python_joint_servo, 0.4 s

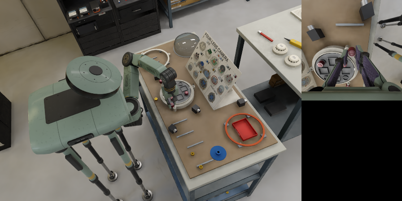R joints -74 106 50 134 49 104 18, 477 1 123, 0 -1 -100, -100 0 0, 22. Torso joints 596. Base. Camera 236 -816 1312, 9 60 -80, 93 -33 -14
arm.servo_j([-1.293, 1.849, 0.865, 2.347, 0.855, 1.819, 0.316])
arm.gripper.move(0.022)
torso.move(0.596)
base.move(0.000, 0.000, 0.000)

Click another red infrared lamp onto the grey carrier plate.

arm.servo_j([-1.587, 1.864, 0.935, 2.266, 0.922, 1.825, 0.706])
arm.gripper.move(0.012)
